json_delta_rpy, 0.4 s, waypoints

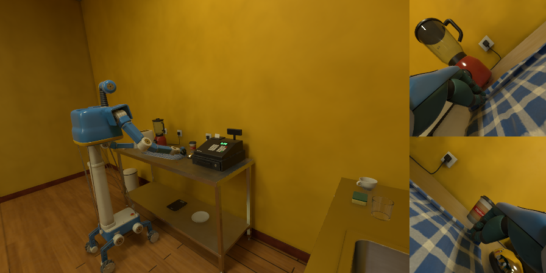R 660 -368 12, 58 9 -81, 80 13 59, 0, tips 14 38 126, 21 50 125, 6 48 126. L 577 143 12, 58 9 -81, -80 -12 -59, 0, tips 13 -39 125, 21 -49 125, 6 -50 125. Base. Camera -687 -1903 656, 72 65 -22, 66 -75 -6

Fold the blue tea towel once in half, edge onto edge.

{"right": {"position": {"x": 0.2, "y": 0.1, "z": -1.2}, "rotation": {"roll": -0.1, "pitch": 1.6, "yaw": 0.0}, "thumb": {"thumb_x": 4.9, "thumb_y": 34.4, "thumb_z": -15.9}, "index": {"index_x": -2.1, "index_y": -20.5, "index_z": -9.9}, "middle": {"middle_x": -1.1, "middle_y": -11.0, "middle_z": -6.1}}, "left": {"position": {"x": -0.2, "y": 1.4, "z": -0.6}, "rotation": {"roll": -0.4, "pitch": 1.0, "yaw": 0.5}, "thumb": {"thumb_x": 5.4, "thumb_y": -32.8, "thumb_z": -15.3}, "index": {"index_x": -2.5, "index_y": 19.4, "index_z": -9.1}, "middle": {"middle_x": -0.5, "middle_y": 10.5, "middle_z": -5.2}}, "base": {"forward": 0.0, "left": -0.1, "turn_left": 0.0}}
